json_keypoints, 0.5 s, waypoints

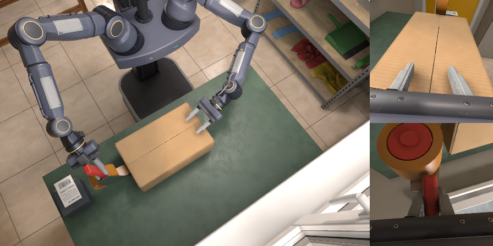R 587 -507 1042, 79 15 -60, -2 98 22, 22. L 571 -92 936, 10 -91 -40, -99 -11 0, 62. Base. Camera 894 -369 2074, -29 21 -94, 53 85 3
{"right": {"points": [492.8, -524.8, 1113.7, 587.4, -527.7, 1037.1, 586.7, -486.8, 1046.1]}, "left": {"points": [559.0, 17.6, 983.7, 530.4, -96.4, 936.2, 611.5, -87.5, 936.3]}, "base": [0.0, 0.0, 0.000]}

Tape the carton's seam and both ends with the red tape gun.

{"right": {"points": [492.8, -510.9, 1135.0, 587.0, -504.9, 1060.2, 586.7, -484.3, 1064.4]}, "left": {"points": [559.1, 17.2, 980.3, 530.2, -96.2, 931.6, 611.4, -87.4, 931.5]}, "base": [0.0, 0.1, 0.000]}
